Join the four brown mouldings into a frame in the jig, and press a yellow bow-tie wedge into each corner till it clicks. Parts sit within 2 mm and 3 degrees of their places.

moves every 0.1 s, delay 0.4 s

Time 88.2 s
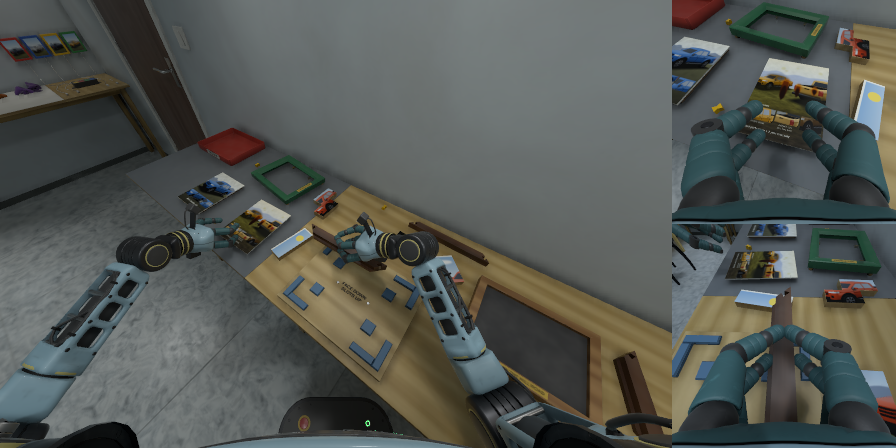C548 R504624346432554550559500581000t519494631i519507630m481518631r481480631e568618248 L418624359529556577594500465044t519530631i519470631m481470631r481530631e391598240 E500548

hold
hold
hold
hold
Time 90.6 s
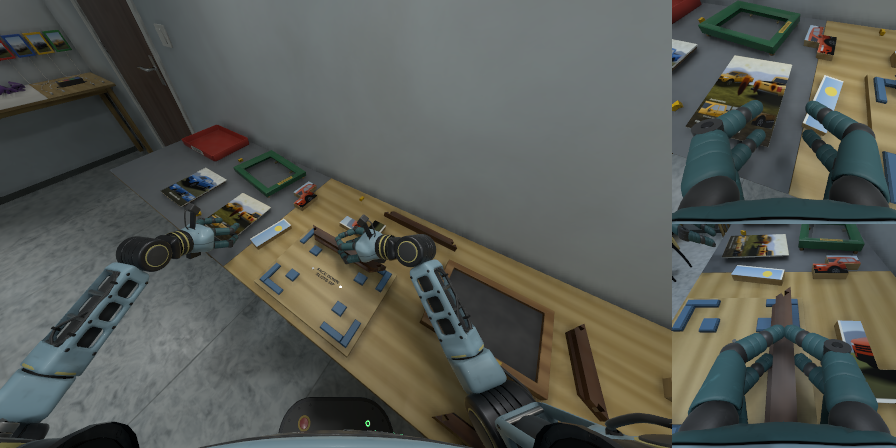C548 R504628348433554550560500580000t519494631i519507630m481518631r481480631e567618250 L418625358529556577594500465044t519530631i519470631m481470631r481530631e389598240 E500548

hold
hold
hold
R500502498
R499505497500499501500
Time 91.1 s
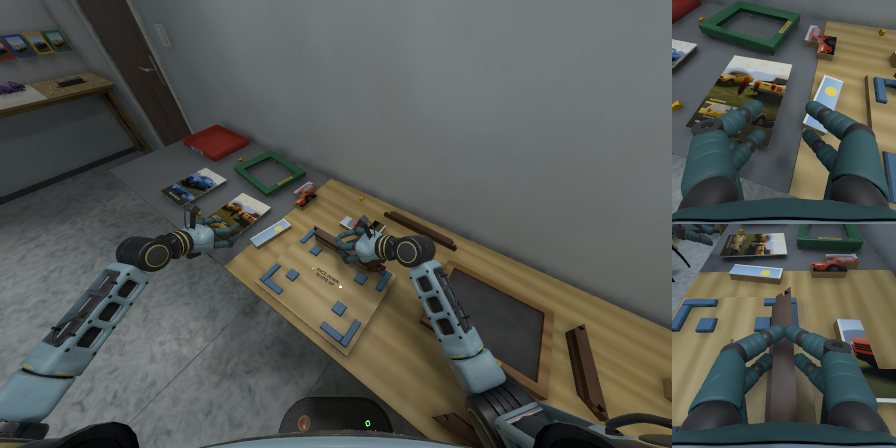C548 R504629348433554551560500580000t519494631i519507630m481518631r481480631e566618250 L418624358529556577594500465044t519530631i519470631m481470631r481530631e389598240 E500548

R499508497
R500508498
R501508499
R501507499
R501507499
R501506499
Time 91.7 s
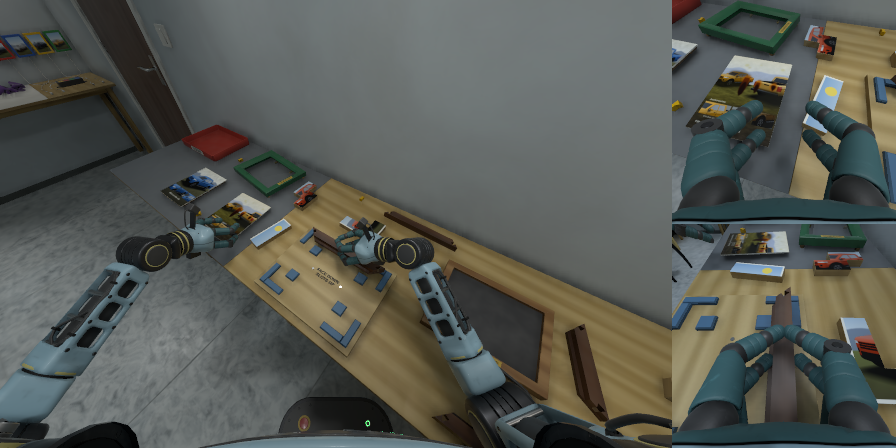C548 R504631348432554550560501580000t519494631i519507630m481518631r481480631e566618249 L418624358529556577594500465044t519530631i519470631m481470631r481530631e389598240 E500548

R501505499
R501505499
hold
R502502498
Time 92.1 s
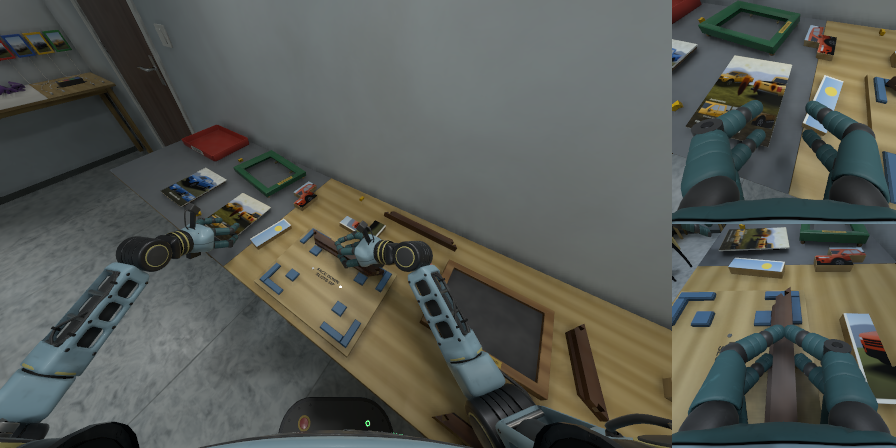C548 R504634348432554550560501580000t519494631i519507630m481518631r481480631e566618249 L418624358529556577594500465044t519530631i519470631m481470631r481530631e389598240 E500548

R501501499
R500501500
R499501500
hold
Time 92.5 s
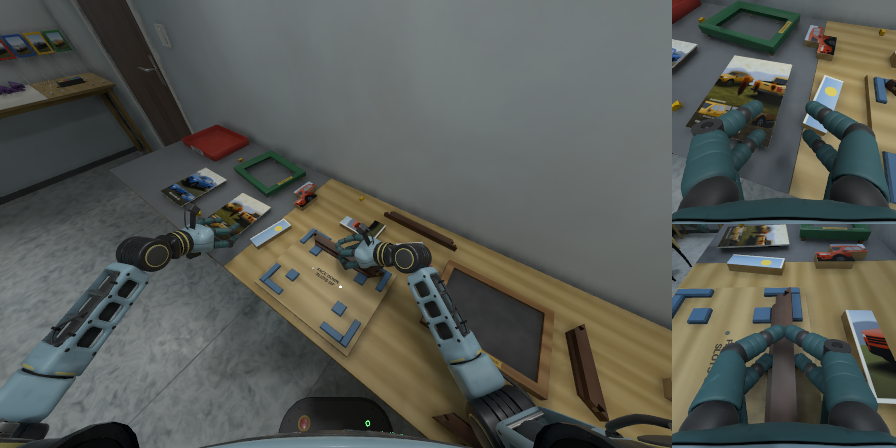C548 R504635348432553550560501580000t519494631i519507630m481518631r481480631e566618248 L418624358529556577594500465044t519530631i519470631m481470631r481530631e389598240 E500548

hold
hold
Rt500501499i500497499m500497499r500503499
Rt500494500i500504500m500500499r500501499
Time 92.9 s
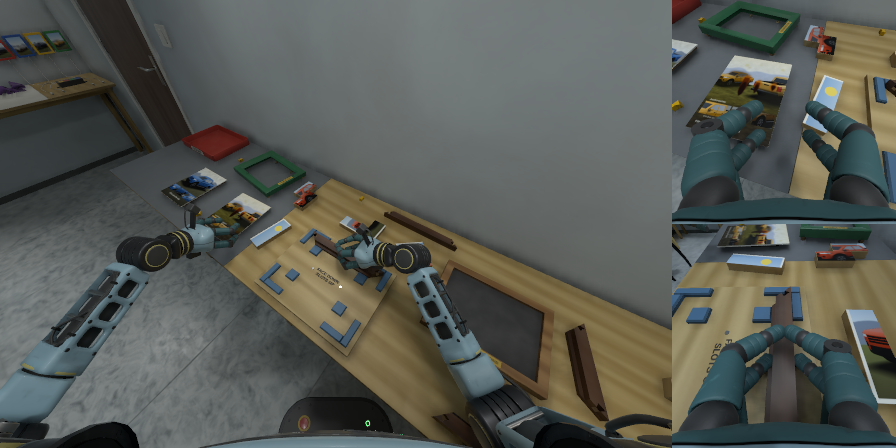C548 R504636348432554550560501580000t519494631i519507630m481518631r481481631e566618249 L418624358529556577594500465044t519530631i519470631m481470631r481530631e389598240 E500548

Rt500485501i500514501m500504500r500497500
Rt500482500i500518500m500505500r500495500
R501500500501500500500t500486500m500505500
Rt500493500i500508500m500503501r500496501
Rt500498500r500498500
hold
Rt500501500
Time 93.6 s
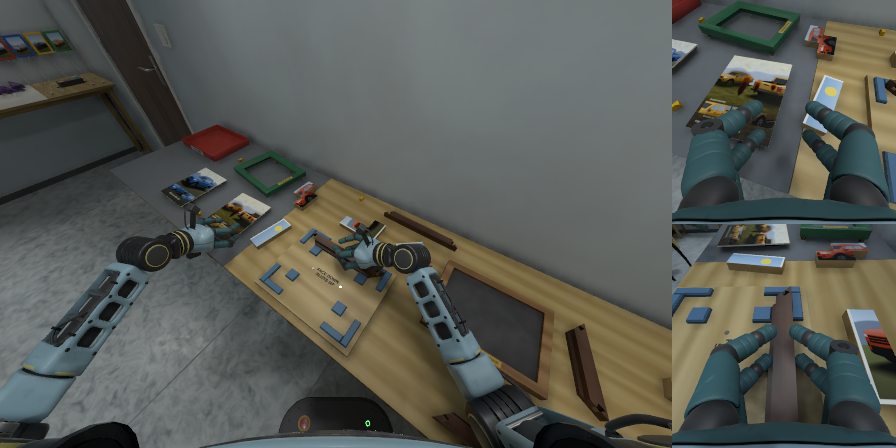C548 R504636348432554550560501580024t519479631i519519631m481522631r481478631e566618248 L418624358529556577594500465044t519530631i519470631m481470631r481530631e389598240 E500548

hold
Rr500501500
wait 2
R500486499t500496500i500503500m500503500r500497500
R503473499
R518464503i500503500
R536466507r500498500
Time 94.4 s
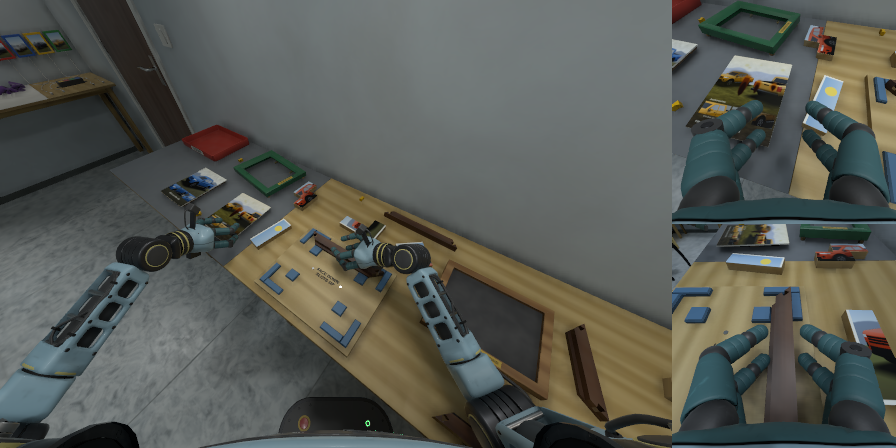C548 R504636348432553551560500580032t519476631i519524631m481524632r481476631e566618248 L418624358529556577594500465044t519530631i519470631m481470631r481530631e389598240 E500548

R556477512
R568488516
R575497518500501501500
R577500518
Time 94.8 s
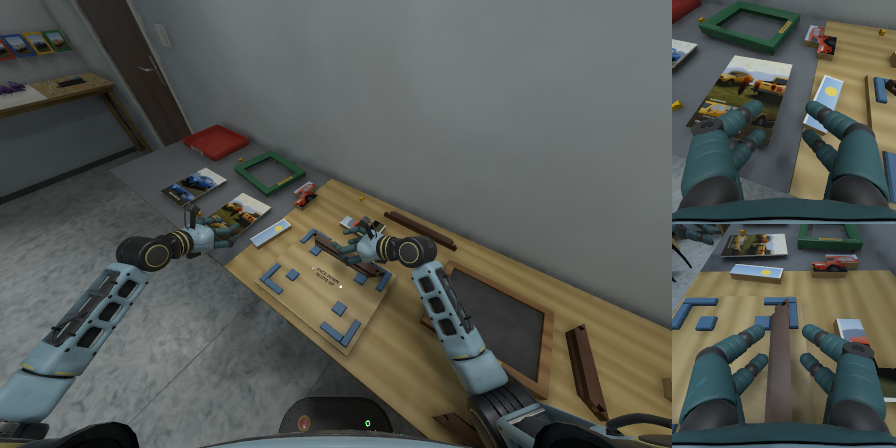C548 R509626349432553551560500580039t519472631i519527631m481527632r481473631e569617251 L419625358529556577593500465044t519530631i519470631m481470631r481530631e389598240 E500548

R578500518
R578500518
R577500518
R576500517501502500500
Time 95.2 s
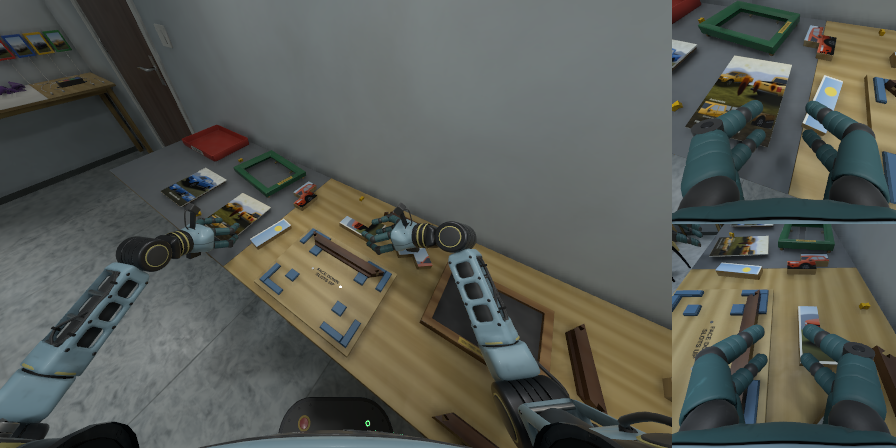C548 R529623354432553551560500580039t519472631i519527631m481527632r481472631e577615252 L418624358529556577593500464044t519530631i519470631m481470631r481530631e389598240 E500548

R572500516
R565500514
R551500511
R536500508
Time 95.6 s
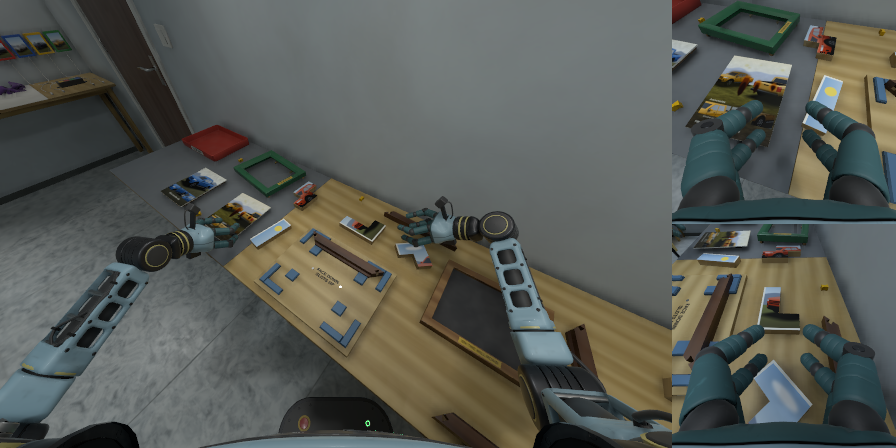C548 R556624360432552551560501580039t519472631i519527631m481527632r481472631e586610256 L418624358529556577593500465044t519530631i519470631m481470631r481530631e389598240 E500548

R522499505
R512499502
R506499500
hold
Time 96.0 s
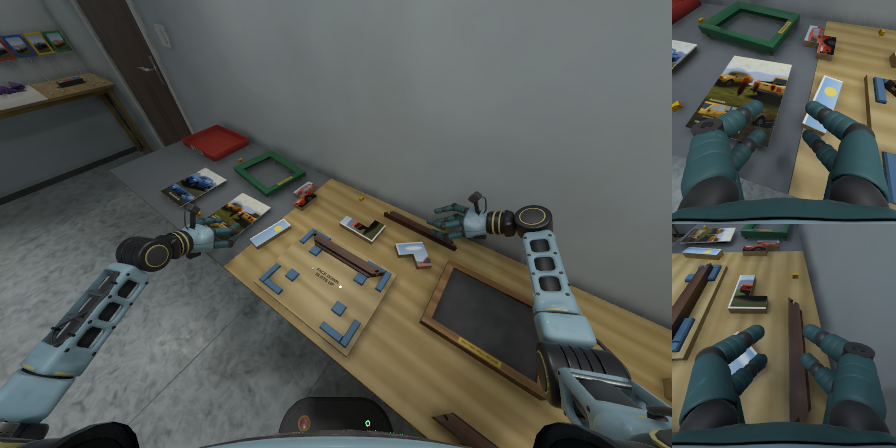C548 R577624365432552552561500579039t519472631i519527631m481527632r481472631e592603262 L418624358529556577593500465044t519530631i519470631m481470631r481530631e389598240 E500548

R501500500
hold
hold
hold
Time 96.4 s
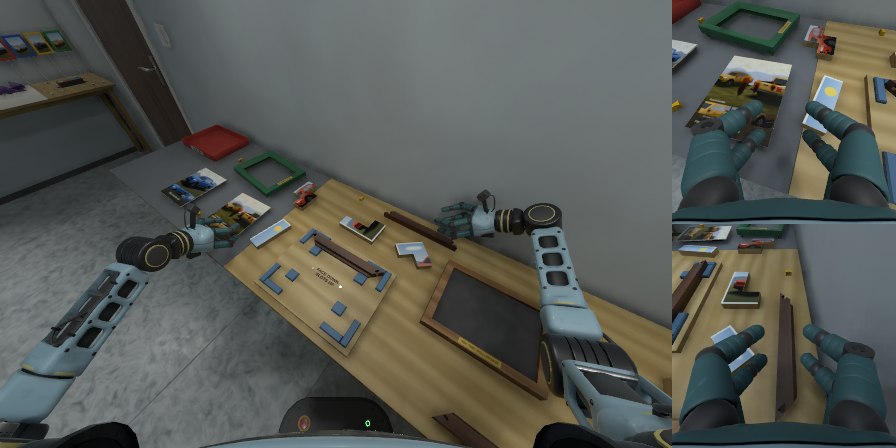C548 R582624366433552552561500579039t519472631i519527631m481527632r481472631e594601264 L418624358529556577593500465044t519530631i519470631m481470631r481530631e389598240 E500548

hold
hold
R499499498
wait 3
R490505506t500501500i500499500m500498499
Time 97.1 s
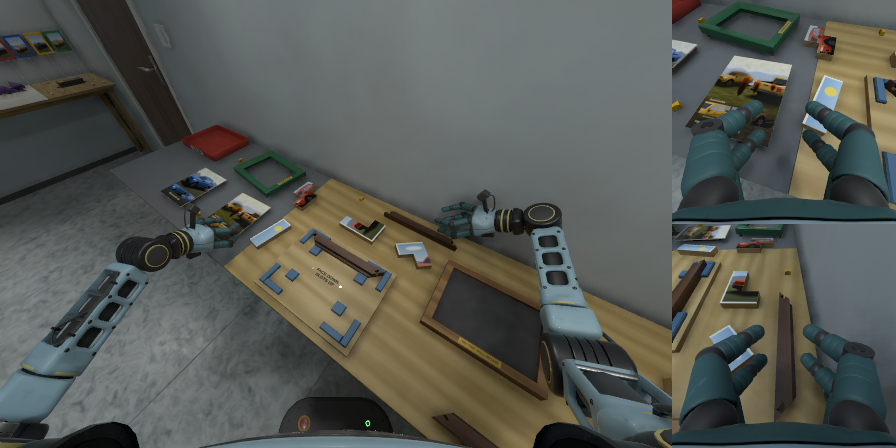C548 R582624366433552552562500579039t519472631i519527631m481527632r481472631e594601265 L418624358529556577594500465044t519530631i519470631m481470631r481530631e389598240 E500548

R481511513500501500500t500504499i500494499m500493498r500506499
R475514518t500503500i500497500m500498500r500503500
R476513517t500503499i500495499m500495499r500505499
R483509511t500499500i500500501m500501500r500499500
R489505506t500500501i500501500m500501500r500500501
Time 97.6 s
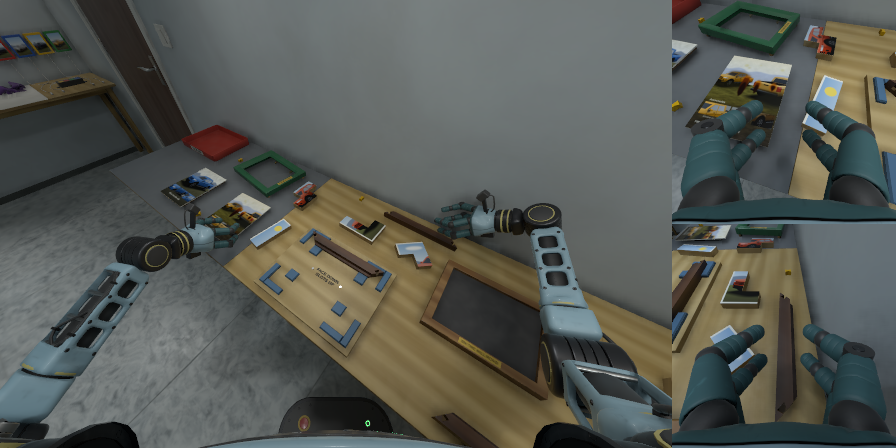C548 R581624366433552552562500579039t519472631i519527631m481527631r481472631e594601265 L418624358529556577594500465044t519530631i519470631m481470631r481530631e389598240 E500548

R495503502t500500501r500499501
hold
R499500500
hold
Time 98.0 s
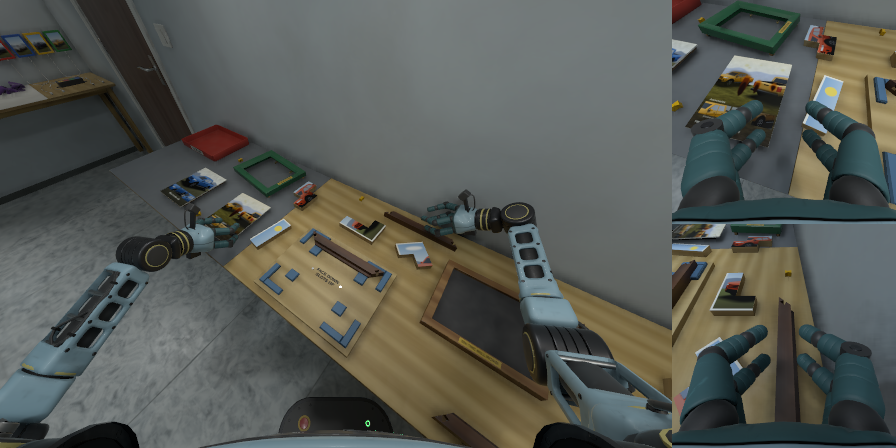C548 R573629372433552553562500578032t519476630i519523631m481523630r481476630e589601269 L418624358529556577594500465044t519530631i519470631m481470631r481530631e389598240 E500548

hold
hold
R497505502
R495511504
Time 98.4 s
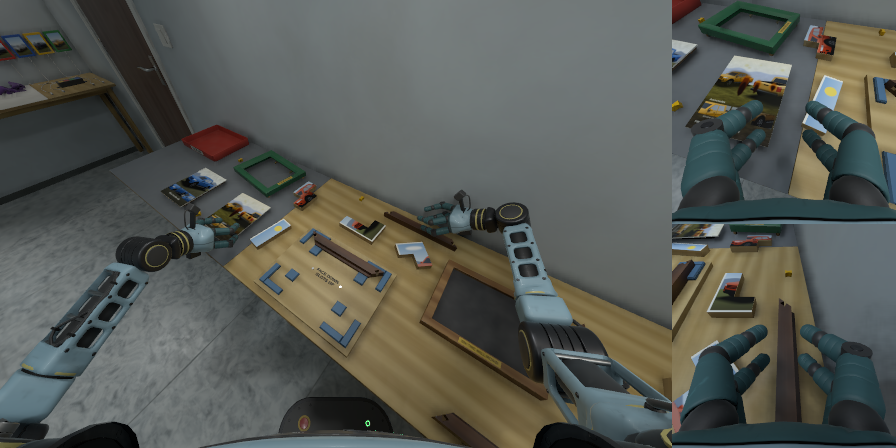C548 R572630373433552553562500578033t519475631i519525631m481524631r481475631e588601270 L418624358529556577594500465044t519530631i519470631m481470631r481530631e389598240 E500548

R494515505
R495516504
R496516502
R497514501
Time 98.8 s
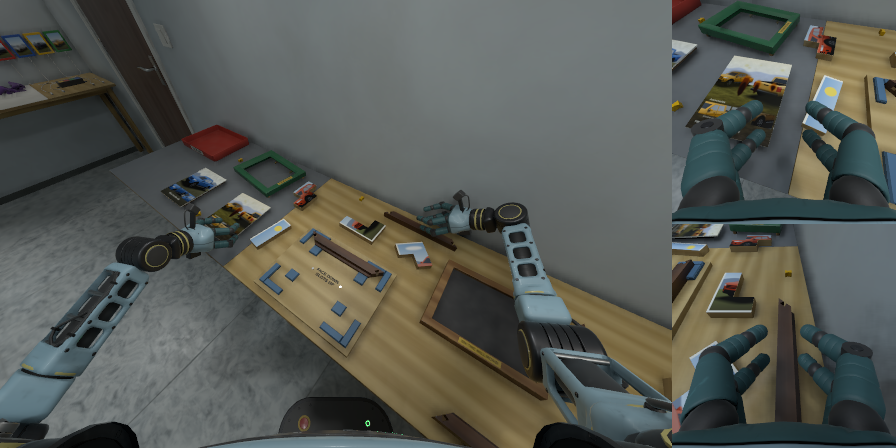C548 R571632374433552553562500578033t519475631i519525631m481524631r481475631e587601271 L418624358529556577594500465044t519530631i519470631m481470631r481530631e389598240 E500548

R499509500
hold
hold
Rt500506500i500496501m500496501r500506500
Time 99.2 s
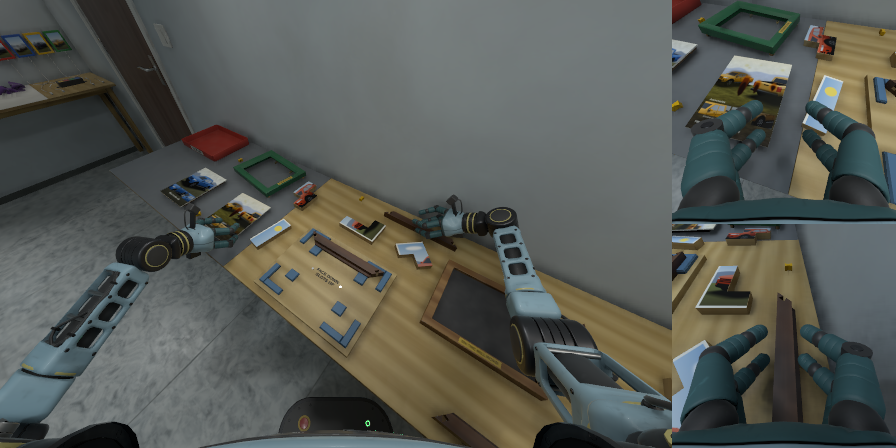C548 R569637375433552553562500578033t519475631i519525631m481524631r481475631e586601272 L418624358529556577594500465044t519530631i519470631m481470631r481530631e389598240 E500548

Ri500496501
Ri500495500m500496500
Rt500506500i500494500m500495500r500506500
Rt500506500i500494500m500494500r500506500
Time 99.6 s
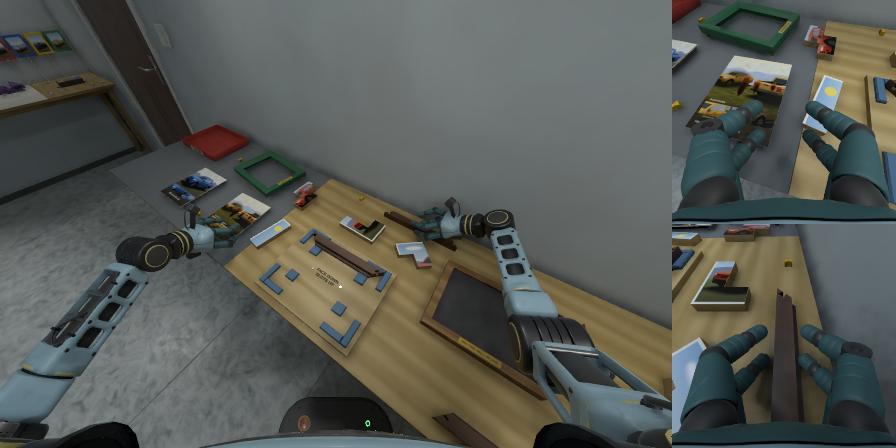C548 R569638375433552553562500578033t519476631i519525631m481524631r481475631e585601273 L418624358529556577594500465044t519530631i519470631m481470631r481530631e389598240 E500548

Rt500506500i500494500m500499500r500501500
Rt500506500i500494500
Rt500506500i500494500
Rt500506500i500494500
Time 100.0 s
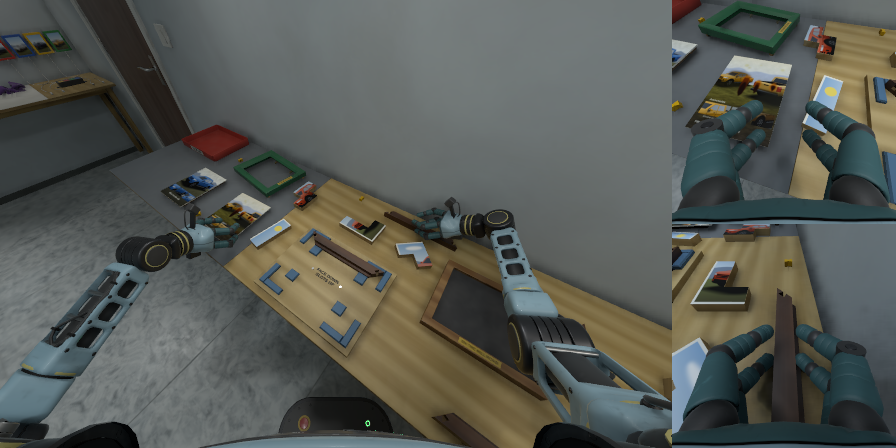C548 R569638375433552553562500578020t519483631i519519631m481520631r481481632e585601273 L418624358529556577594500465044t519530631i519470631m481470631r481530631e389598240 E500548

Rt500506499i500494499
Rt500505500i500494500
Rt500503500i500494500
Rt500501500i500498499m500496499r500504499
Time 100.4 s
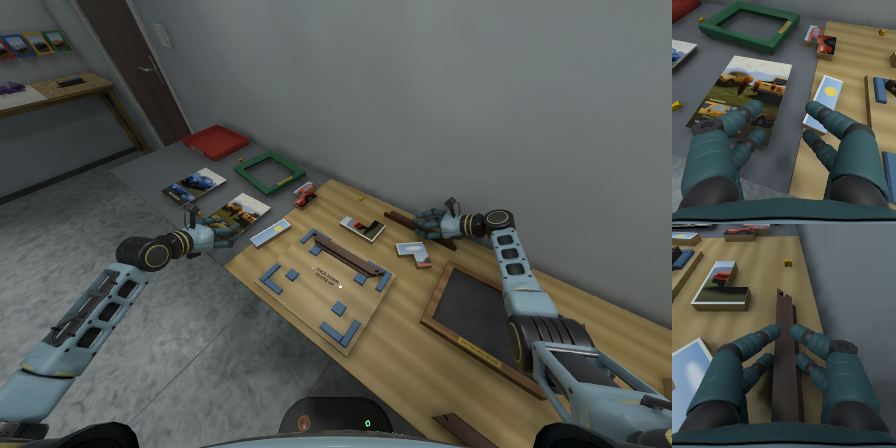C548 R569638375433552553562500578006t519490631i519513631m481521632r481481632e585601273 L418624358529556577594500465044t519530631i519470631m481470631r481530631e389598240 E500548

Rt500502498i500496497m500493498r500507498
Rt500503498i500496497
Rt500504498i500494498m500492498r500508498
hold
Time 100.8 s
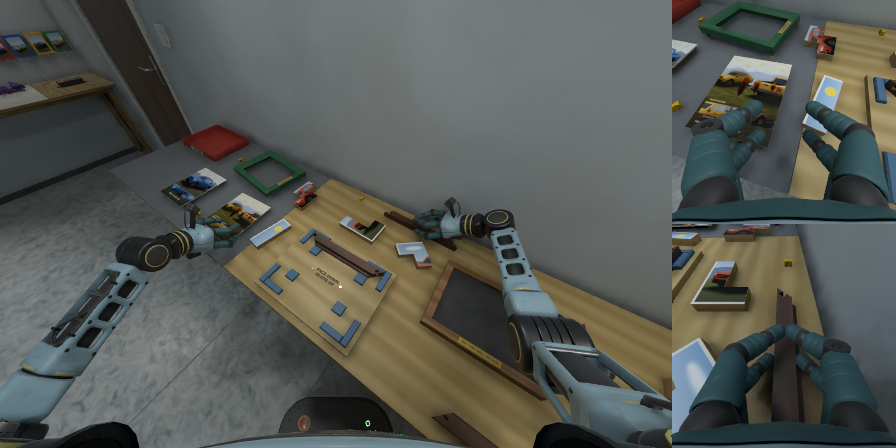C548 R569638375433552553562500578000t519494632i519508632m481520632r481481632e585601273 L418624358529556577594500465044t519530631i519470631m481470631r481530631e389598240 E500548

hold
R500488499
R499476499
R493462498
R483457496500499500500
R462466493500497500500
R443481490500495500500t500503499i500495498
R429493488500494501500i500496498
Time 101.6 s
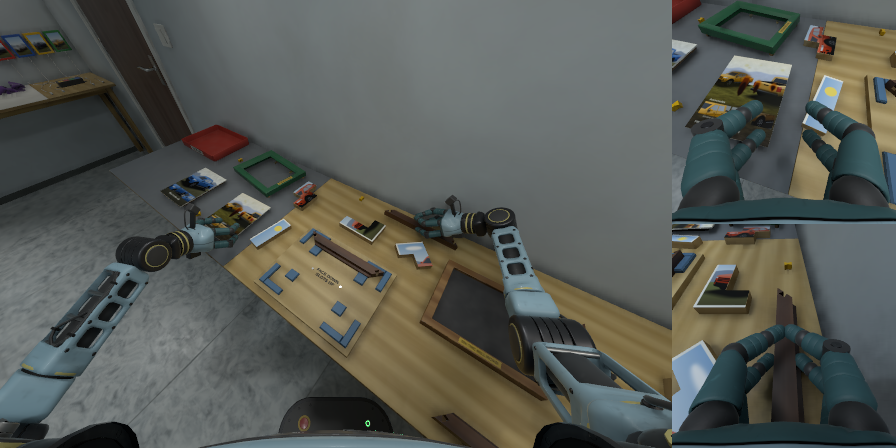C548 R569635375433552553562500578000t519495631i519507631m481519631r481482632e586601272 L418624358529556577594500465044t519530631i519470631m481470631r481530631e389598240 E500548

R426498488500494501500
R425499488501494501500
R425500487501494500500
R425500487500494500500
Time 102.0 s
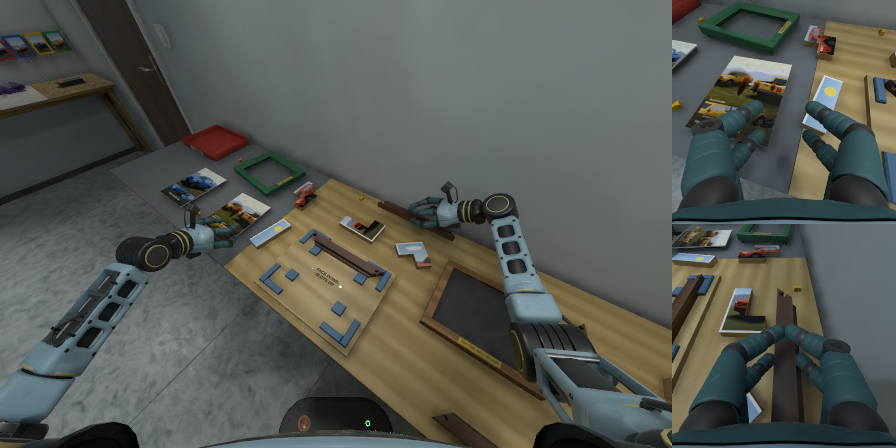C548 R556624374432553551560500580000t519495631i519507631m481519631r481482632e583604270 L418624358529556577594500465044t519530631i519470631m481470631r481530631e389598240 E500548

R425500487500494500500i500496498
R426500488500494501500t500502499
R426500488500494501500
R427500488500495501500
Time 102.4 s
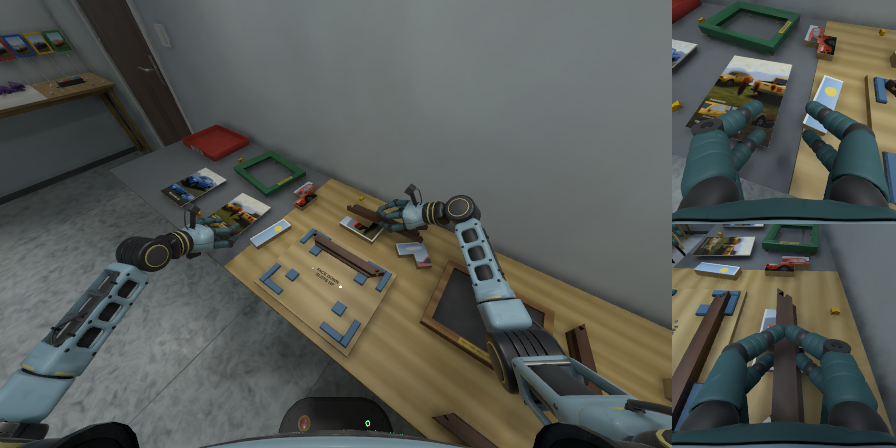C548 R533624370429553547555500584000t519495631i519508631m481519631r481482632e577607269 L418624358529556577594500465044t519530631i519470631m481470631r481530631e389598240 E500548

R428500487500495500500
R435500488500495500500
R443499489500495500500
R456500492
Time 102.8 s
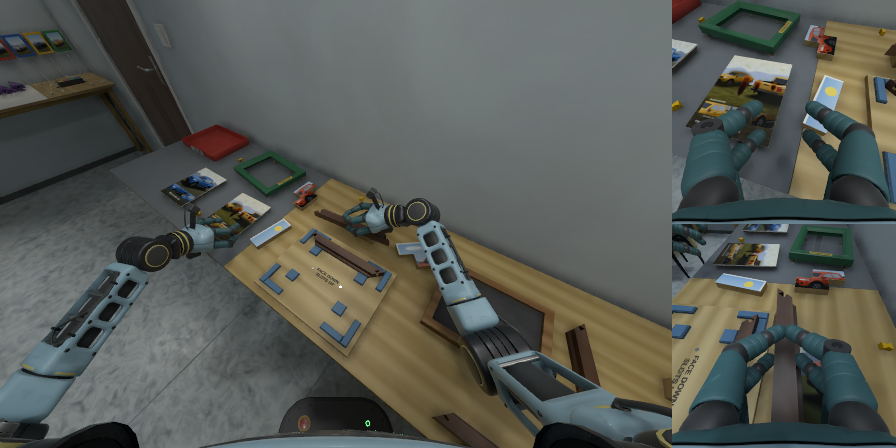C548 R507624367426553542549500587000t519495631i519508631m481519631r481482632e566609270 L418624358529556577594500465044t519530631i519470631m481470631r481530631e389598240 E500548

R468500494500498500500
R482499496
hold
hold
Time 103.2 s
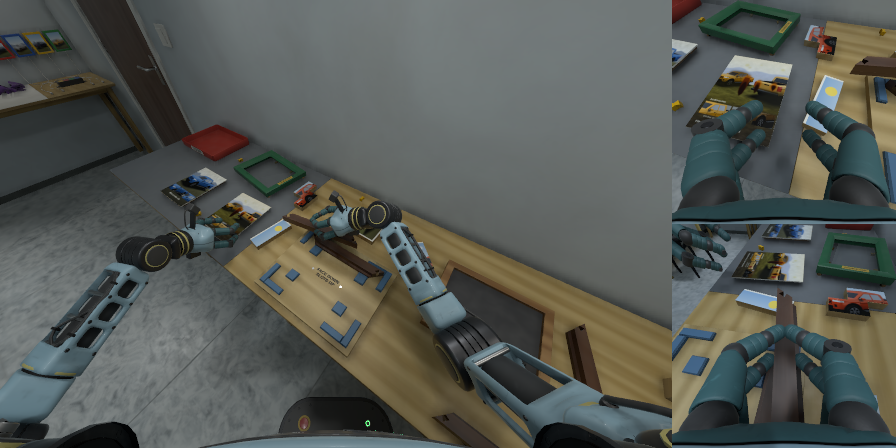C548 R483624363423553537544500590000t519495631i519508631m481519631r481482632e555608273 L419624358529556577594500465044t519530631i519470631m481470631r481530631e389598240 E500548

hold
Ri500497498
hold
hold
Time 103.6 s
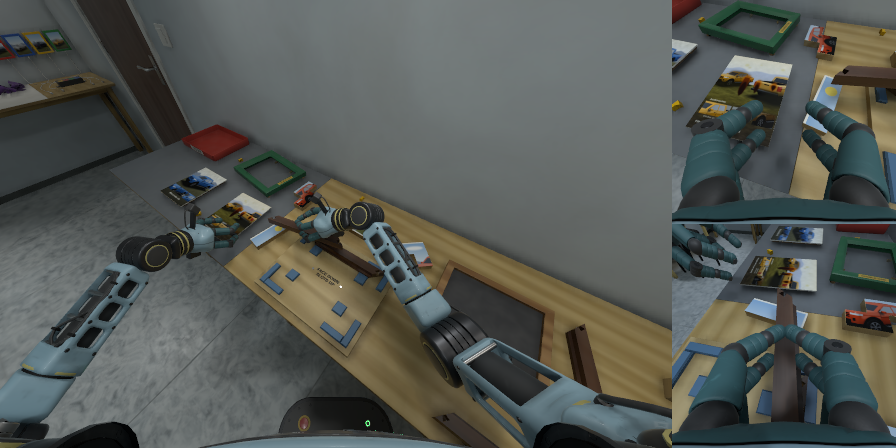C548 R474624362423553536542500591000t519495631i519508631m481519631r481482632e551607274 L419624358529556577594500465044t519530631i519470631m481470631r481530631e389598240 E500548

R502499499
hold
hold
hold
